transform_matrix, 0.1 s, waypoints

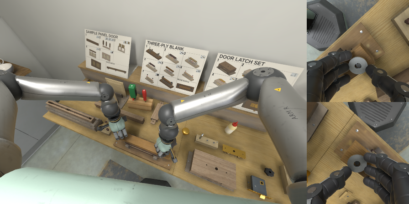R 326 -40 958, -1 -2 -100, -50 87 -2, 20, tips 0 -20 144, 23 18 146, 0 18 146, -23 15 146. L 392 225 954, -6 -1 -100, 86 50 -6, 26, tips 0 22 145, 23 -19 146, 0 -22 147, -23 -19 146. Base. Head 7 52. Camera 114 -6 1624, 62 8 -78, 12 -99 -1
right matrix: -0.868 -0.496 -0.007 0.326 -0.495 0.868 -0.022 -0.040 0.017 -0.016 -1.000 0.958; gripper: 0.020; thumb: 0.000 -0.020 0.144; index: 0.023 0.018 0.146; middle: 0.000 0.018 0.146; ring: -0.023 0.015 0.146
left matrix: -0.501 0.863 -0.064 0.392 0.865 0.502 -0.011 0.225 0.023 -0.061 -0.998 0.954; gripper: 0.026; thumb: 0.000 0.022 0.145; index: 0.023 -0.019 0.146; middle: 0.000 -0.022 0.147; ring: -0.023 -0.019 0.146
base: 0.000 0.000 0.000
head: 0.122 0.906

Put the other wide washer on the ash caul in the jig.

right matrix: -0.868 -0.496 -0.009 0.328 -0.496 0.868 -0.018 -0.038 0.016 -0.011 -1.000 0.951; gripper: 0.006; thumb: 0.000 -0.017 0.144; index: 0.023 0.016 0.146; middle: 0.000 0.016 0.146
left matrix: -0.501 0.863 -0.064 0.394 0.865 0.502 -0.011 0.223 0.023 -0.061 -0.998 0.948; gripper: 0.009; thumb: 0.000 0.019 0.144; index: 0.023 -0.018 0.146; middle: 0.000 -0.016 0.146
base: 0.000 0.001 0.000
head: 0.122 0.903
